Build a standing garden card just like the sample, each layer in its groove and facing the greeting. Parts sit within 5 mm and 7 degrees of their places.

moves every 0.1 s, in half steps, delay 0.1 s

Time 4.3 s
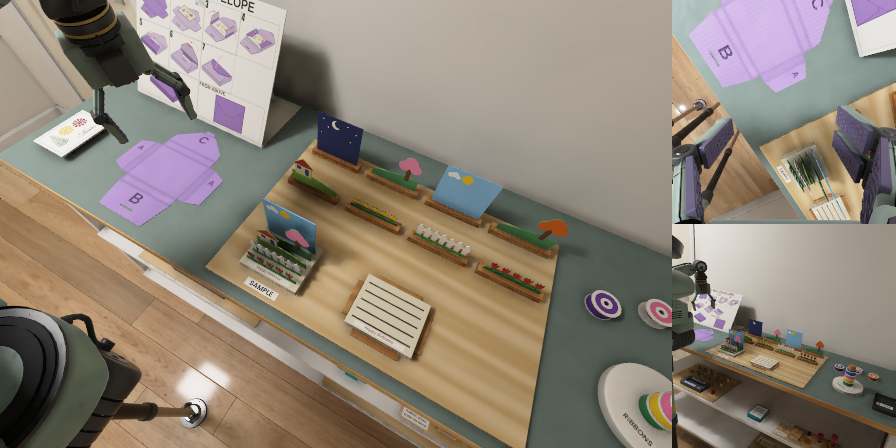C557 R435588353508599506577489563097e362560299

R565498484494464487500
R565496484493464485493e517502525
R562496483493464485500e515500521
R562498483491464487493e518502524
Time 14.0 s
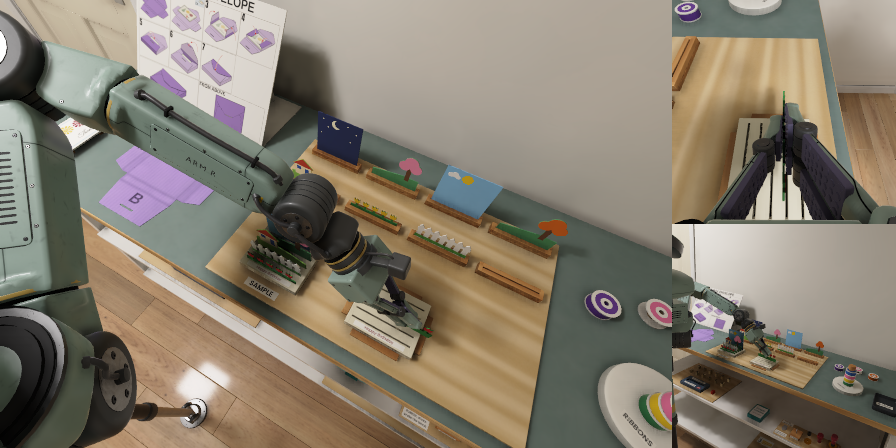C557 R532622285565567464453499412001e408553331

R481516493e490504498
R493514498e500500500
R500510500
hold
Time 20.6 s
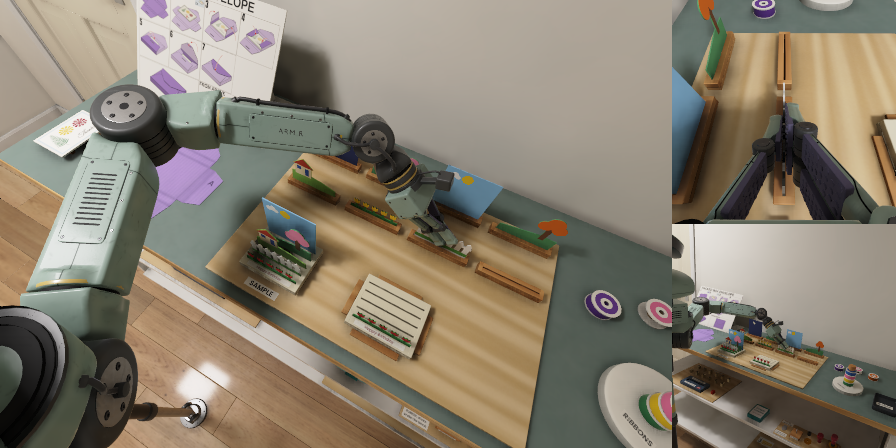C557 R561626327567565464452501412004e429582345

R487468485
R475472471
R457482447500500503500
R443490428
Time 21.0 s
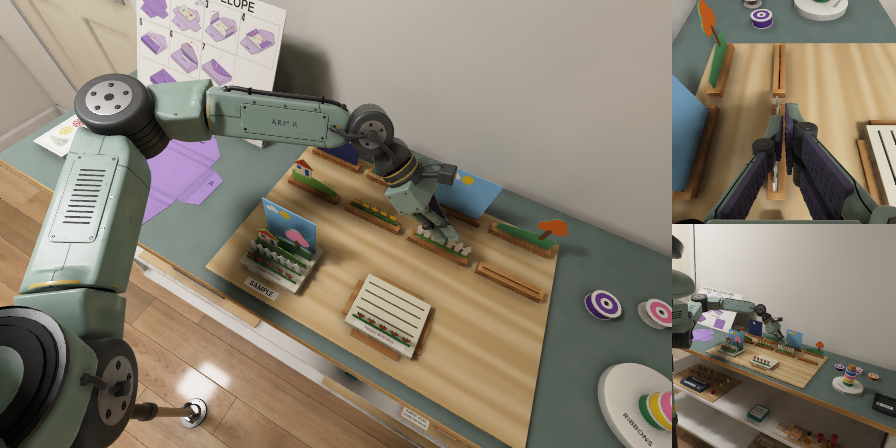C557 R557620323567565464452501412000e425576343

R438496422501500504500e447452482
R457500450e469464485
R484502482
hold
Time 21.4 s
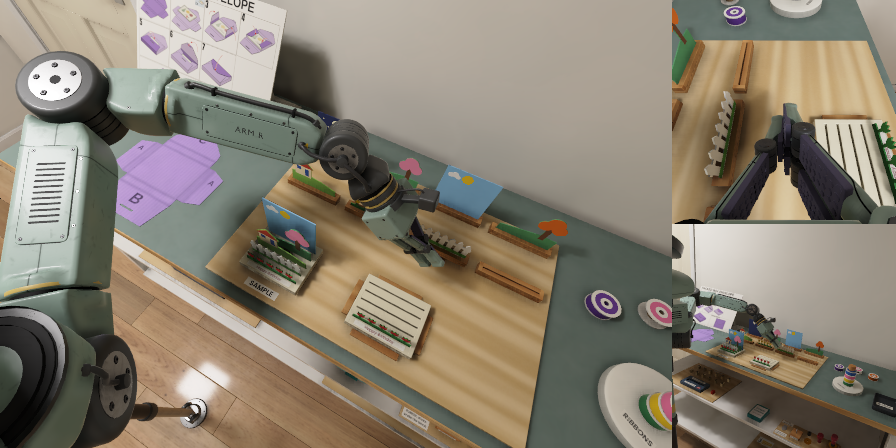C557 R547619310566567465452501412000e418569340

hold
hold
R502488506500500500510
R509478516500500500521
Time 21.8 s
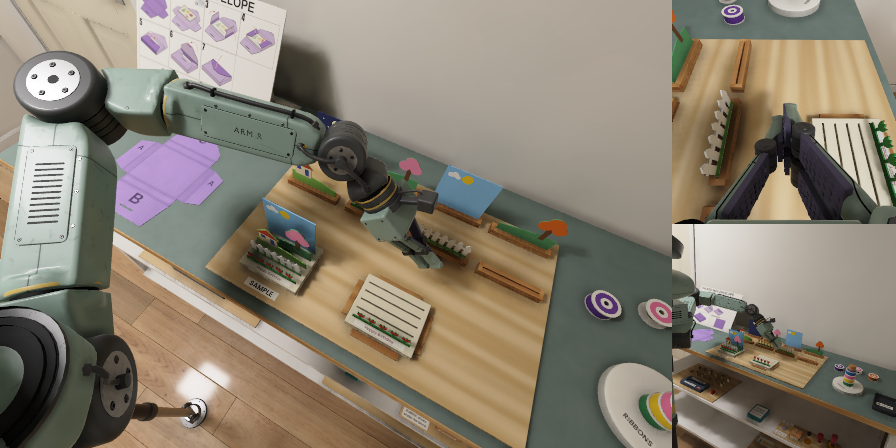C557 R547619310565567465452500412000e418570340

R520476538499500498500
R532482559499500496520
R538494565
R537500561499502498500e533530511
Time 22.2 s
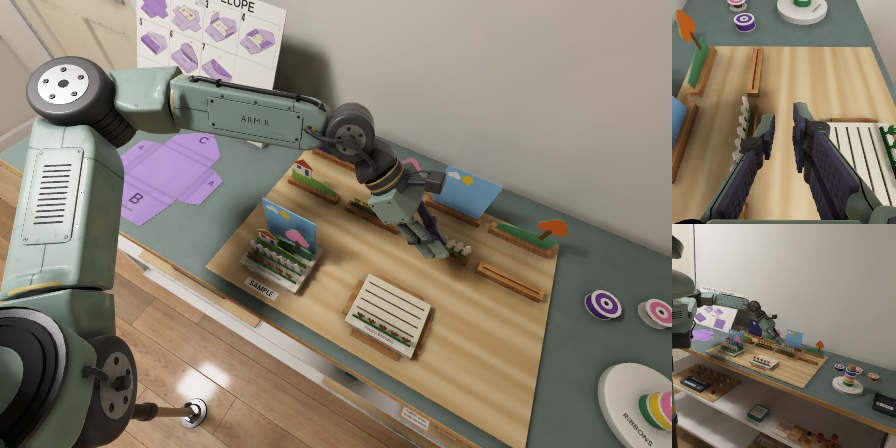C557 R552615319566566464452500412026e422575342

R528506547e528522508
R518510537e520514504
R509512516
R502510506
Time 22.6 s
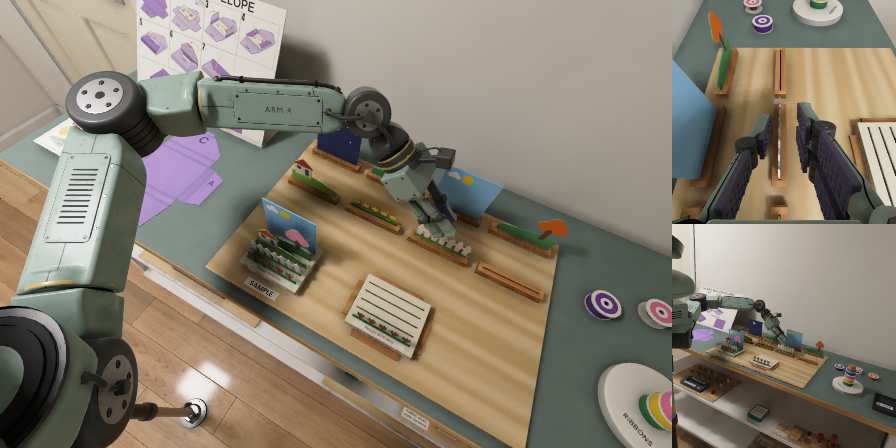C557 R557616328566565463451500413026e426578344

hold
R500502500
hold
hold
R503512497
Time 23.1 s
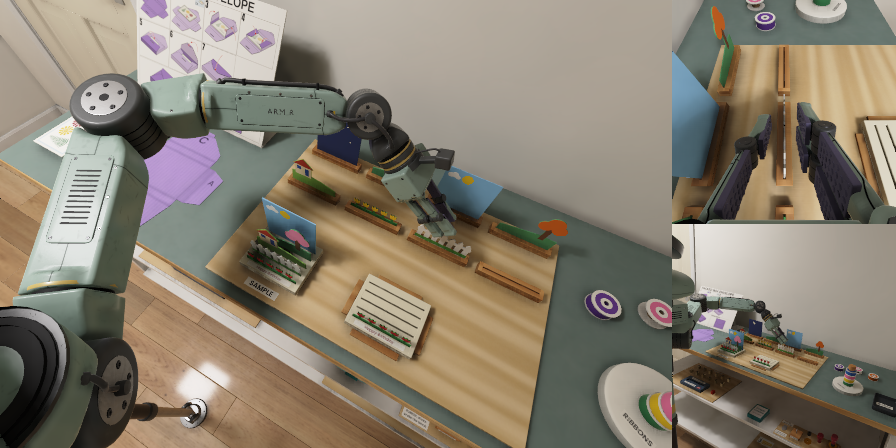C557 R557617329566565463451500413026e426579344

R509526495499500498486
R512540492
R513546491
R512538492
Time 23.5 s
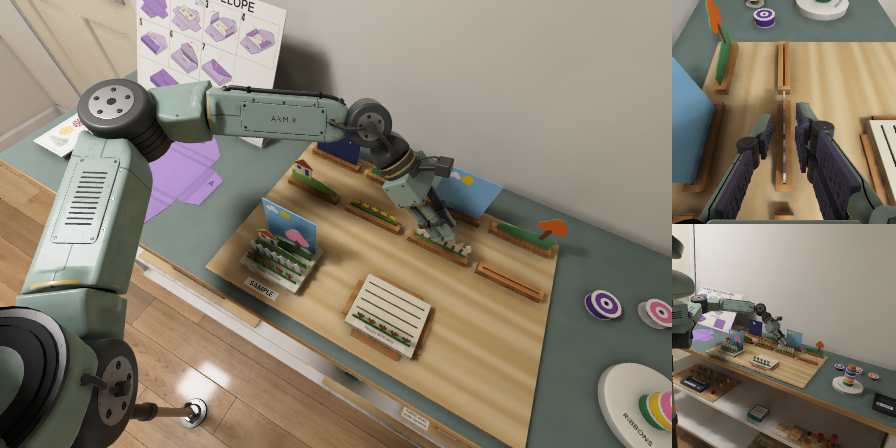C557 R559622328567565463451500413021e428582344

R509526495
R504514499502498499500
hold
hold
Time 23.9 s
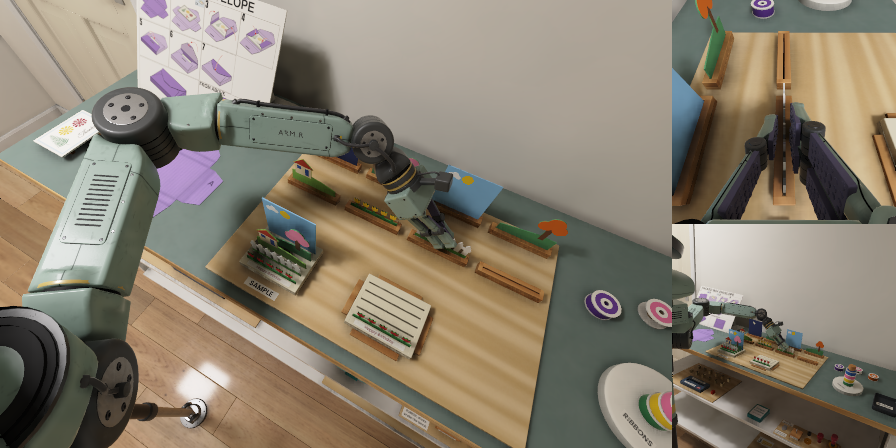C557 R561628327567564464452501412012e429585345

R500500500500500500488
hold
hold
hold
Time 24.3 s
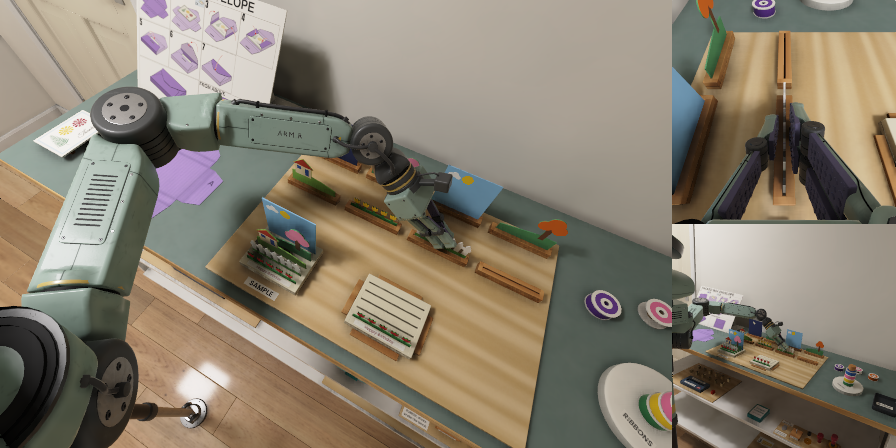C557 R561628327567564464452501412006e429585345

hold
hold
hold
hold
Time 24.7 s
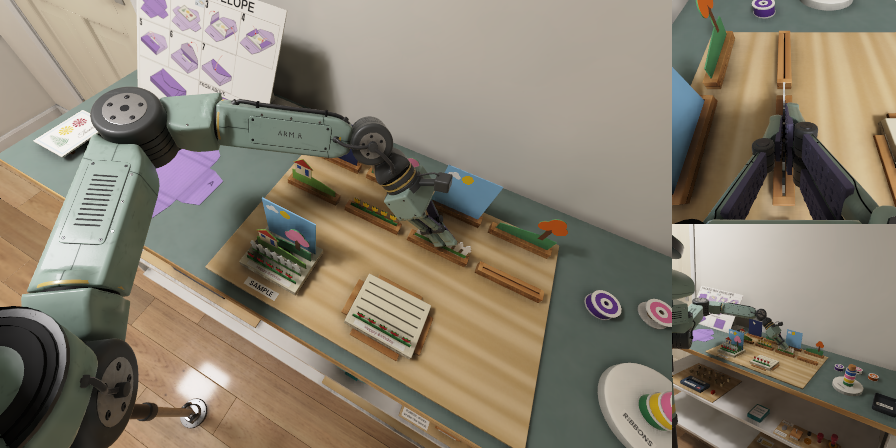C557 R561628327567564464452501412002e429585345

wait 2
R500492500
R500484500
R500476500
R497470497e499474496
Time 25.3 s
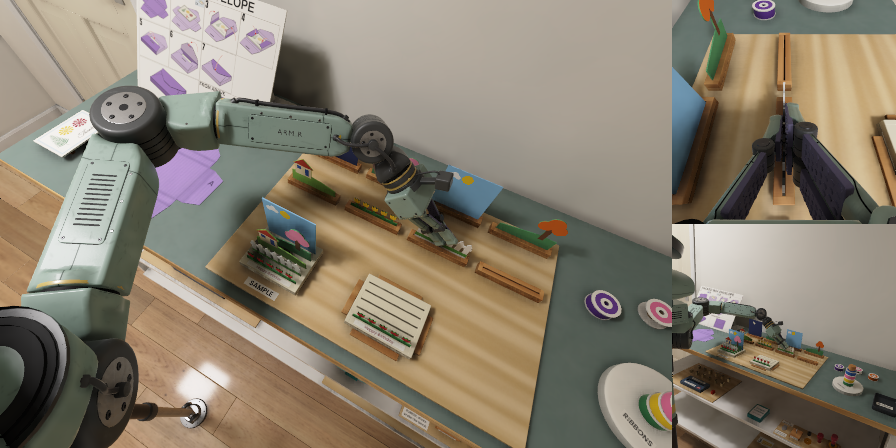C557 R561626327567564464452501412001e429583345

R488468486e488472495
R474472470e476472494
R456482448500500503500
R442490429501500504500
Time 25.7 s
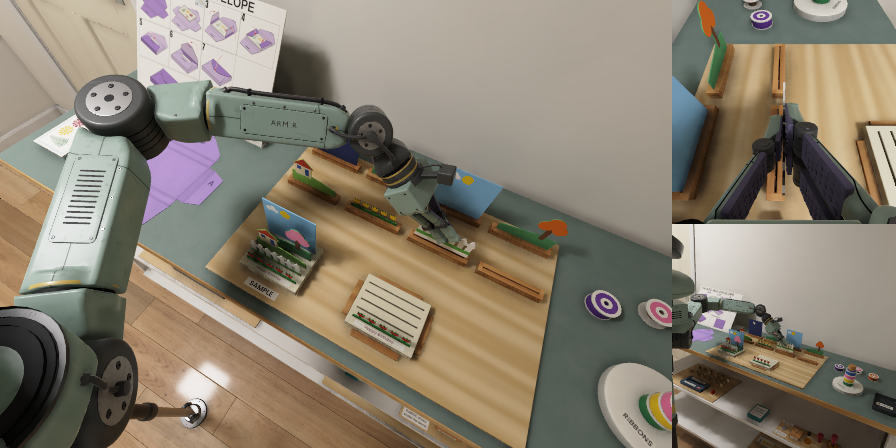C557 R557620323567565464452501412001e424576343

R437496420
R434500417501502504500e449452478
R431502417501502504500e452446472
R431502417501502504500
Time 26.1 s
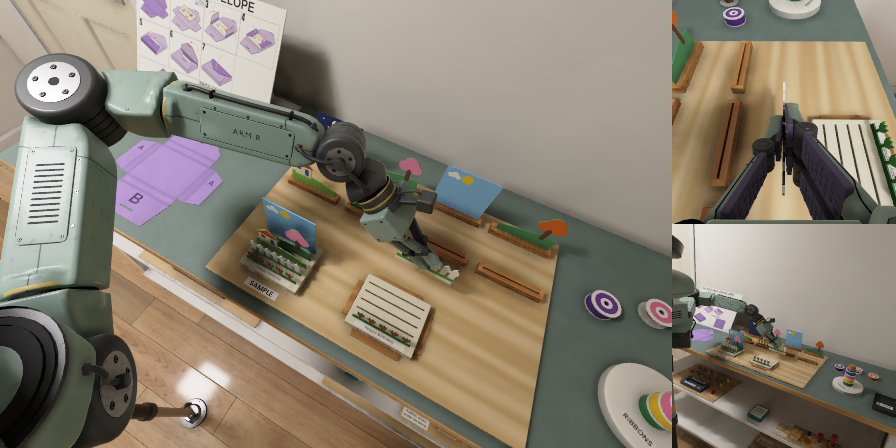C557 R544619306565567465452501412001e413566338

R440502425501502504500
R449506438
R464512455
R475516468
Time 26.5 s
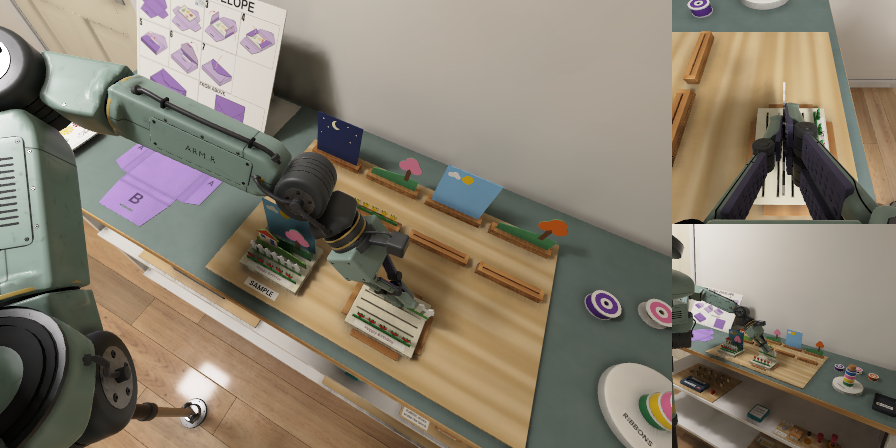C557 R532620291564569465452501412001e407558333

R488518484
R496514495
R500508500
hold
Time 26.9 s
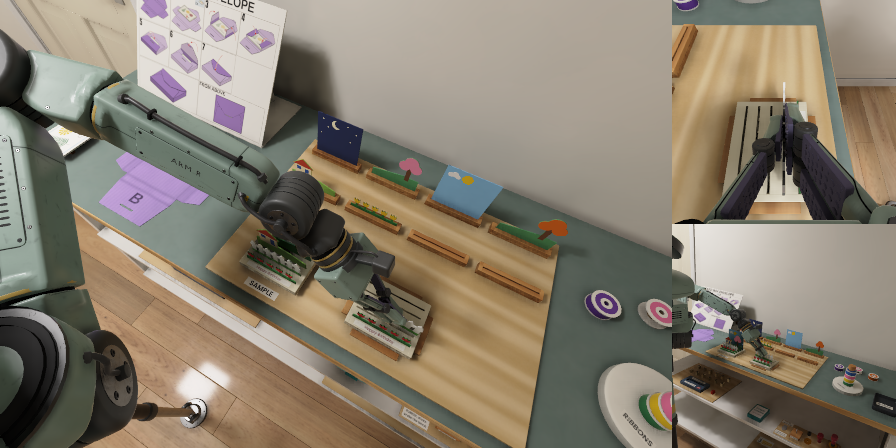C557 R530623288564569465452500412001e407557332

hold
hold
R500506500501498502500
R498512501
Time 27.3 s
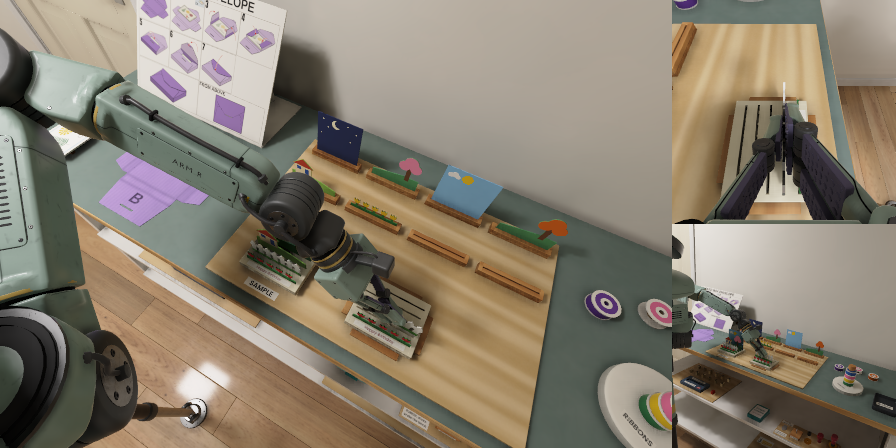C557 R530624288564569465452500412001e407557332

R500514500
R500512500
R502508499499500498500
R502506499
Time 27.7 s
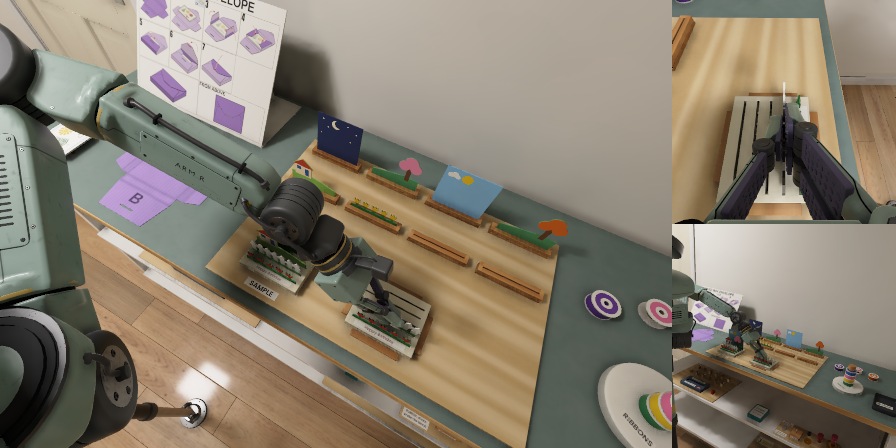C557 R530626288564569466452500412001e408556332

R497510500498500494500
R494512502495500491500
R497508503495500491500
hold
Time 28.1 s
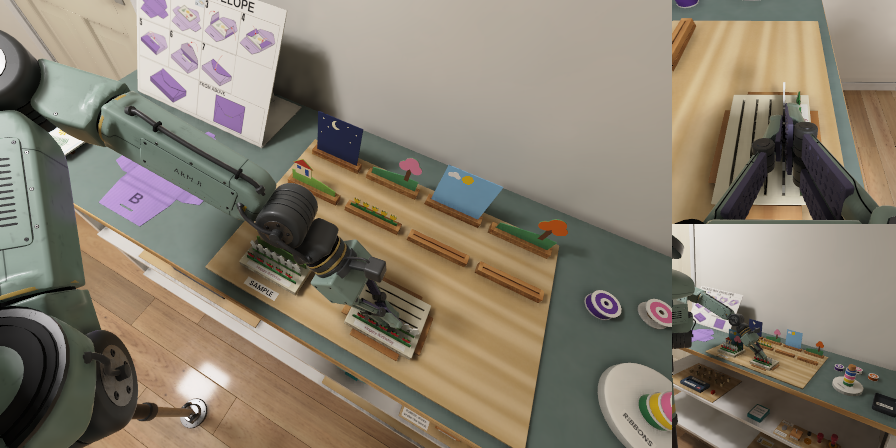C557 R529628288568564464452500412001e405561334

R500502500
hold
R500502500500500500509
hold
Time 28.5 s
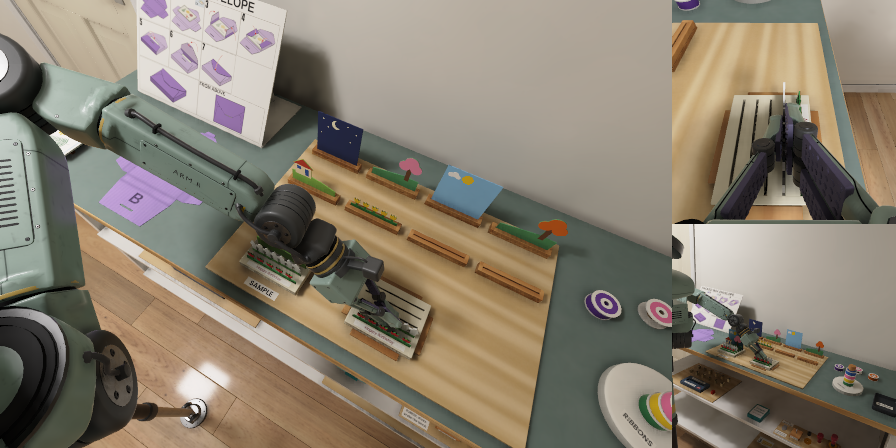C557 R529628288568564464452501412002e405561334

R500498500
R500486500
R500474500
R500456500
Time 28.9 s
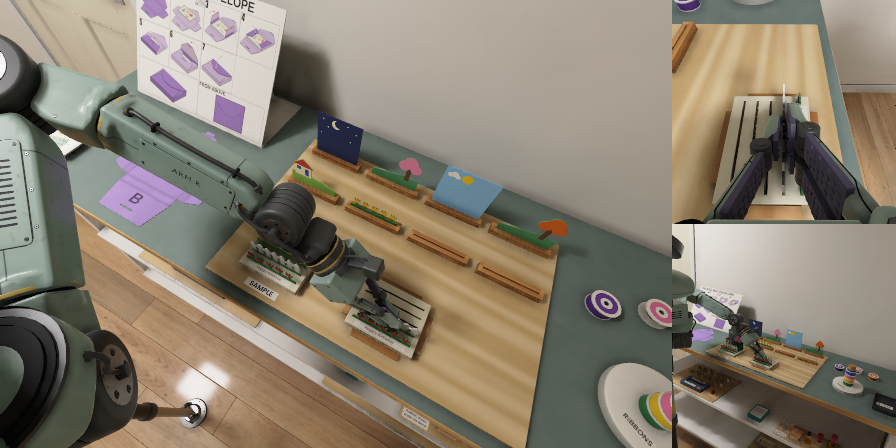C557 R529626288568564464452501412005e404561333

R498442504e484496490
R490436516
R483436533500500503521
R470450557
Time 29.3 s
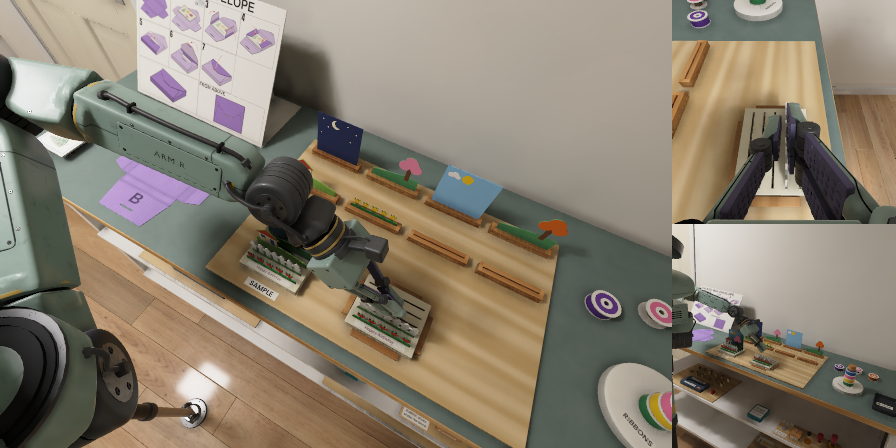C557 R528615290567565464452501412005e400561332

R460462579
R453476590500502500500
R453486593501502502500e452548491
R452494594
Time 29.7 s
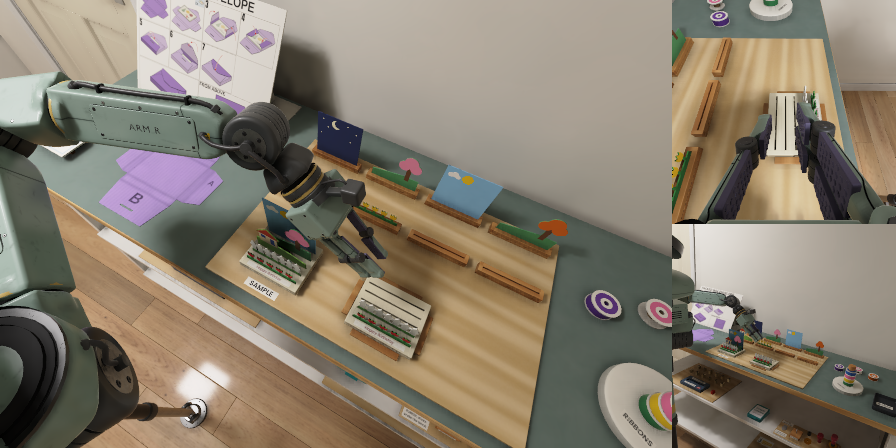C557 R518607309566566464452500412026e387573330

R452498594501500502500
R452502594
R450504596500500503500e477526491
R450504596501500504500
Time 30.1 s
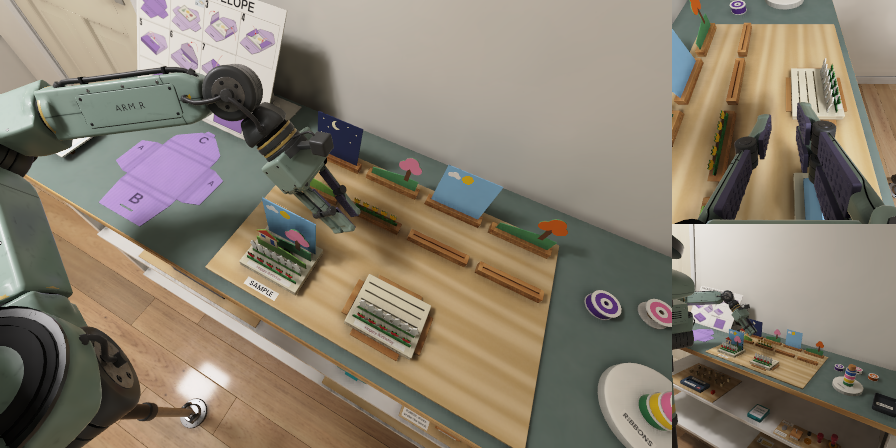C557 R507606328566566464452500412026e380582328

R452502594
R452502597
R450502596501500502500e497512500
R452502594503500503500e501504502
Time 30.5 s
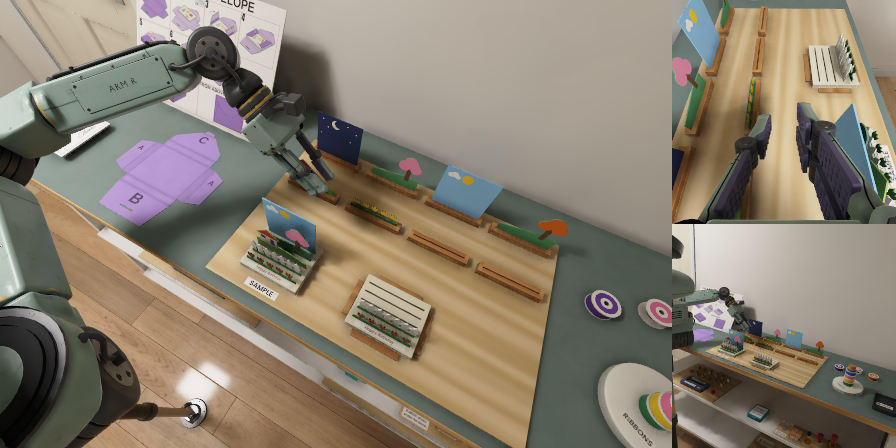C557 R496606348565567464452500412026e379586327

R455502589e507502505
R460506579
R467508566
R476510549503500503500
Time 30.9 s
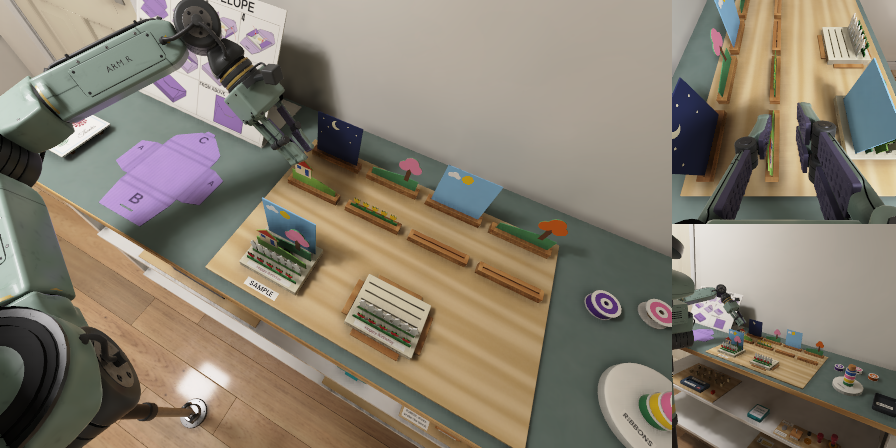C557 R488607363564568464452500413026e380586328

R483510533
R493512516
R498512504
hold
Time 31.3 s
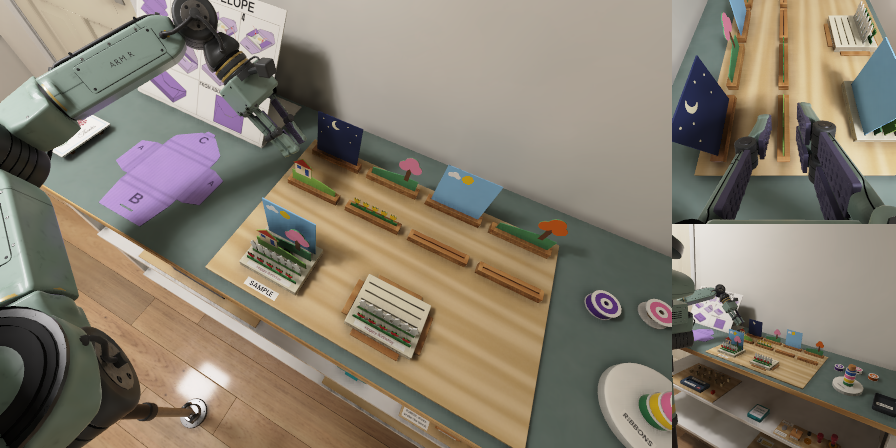C557 R485609369564569465452500413026e382588330

R500502500
hold
hold
R506516498
R510532494500500500486e496512498
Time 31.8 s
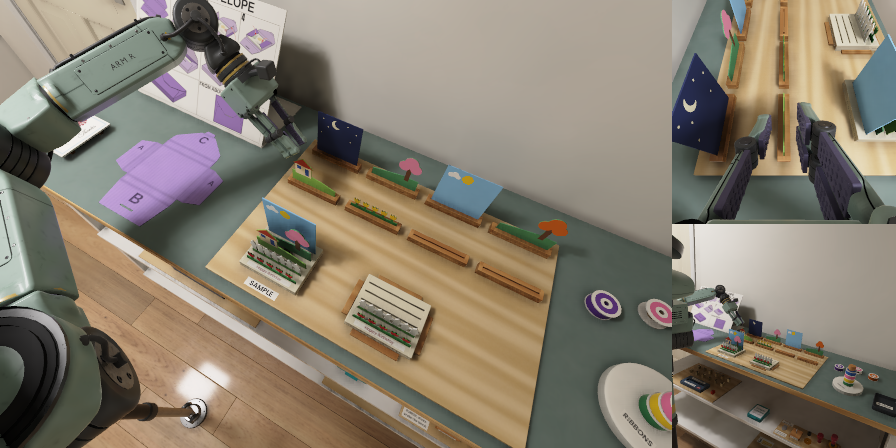C557 R485610369564569465452501412026e382588330

R515548493e497518500
R516554491e497524500
R515546493e503522503
R510534494
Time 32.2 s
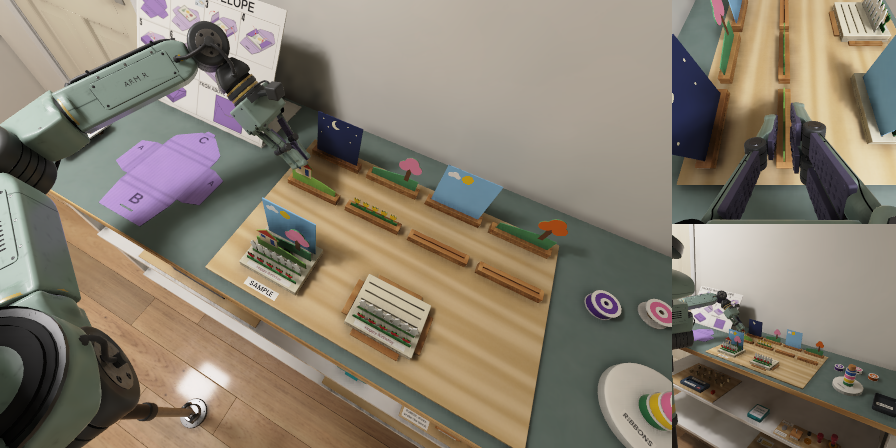C557 R488621367564569465452500413012e381593330

R503514497
hold
R500500500
R500500500500498500488
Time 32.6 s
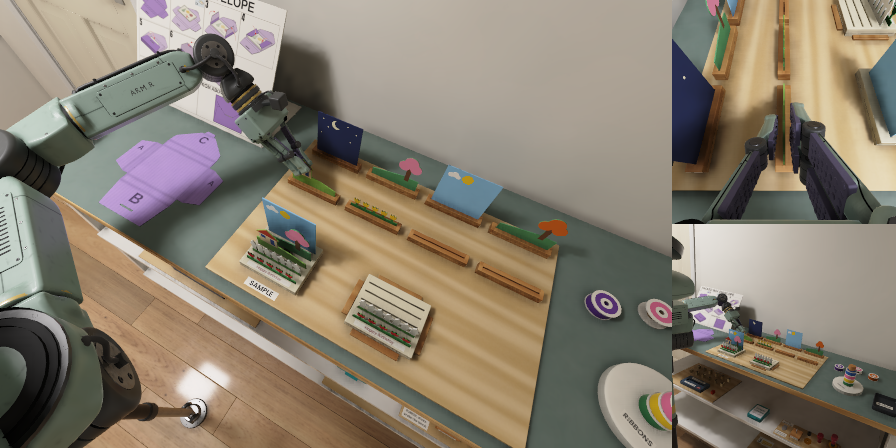C557 R489623366564569465452501412012e381594330

hold
R500500500
hold
hold
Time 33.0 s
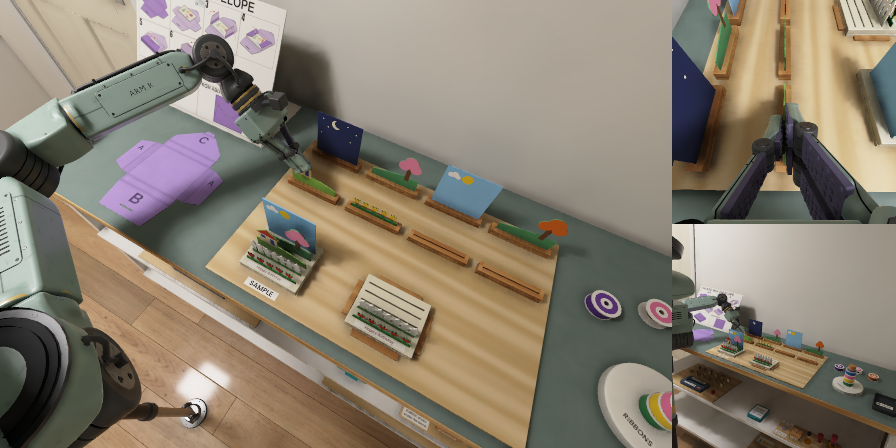C557 R489623366564569466452501412002e381594330

hold
hold
hold
R500494500
R500486500
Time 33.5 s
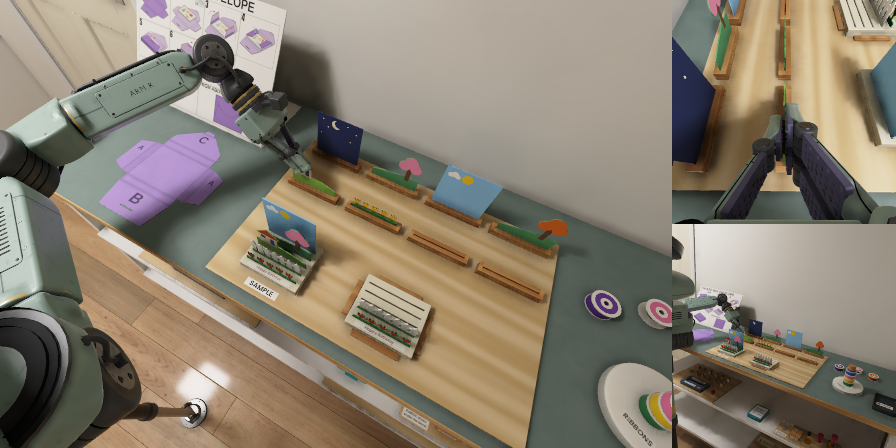C557 R489623366564569466452501412001e381594330

R500476500
R502468499
R508468485
R517472467
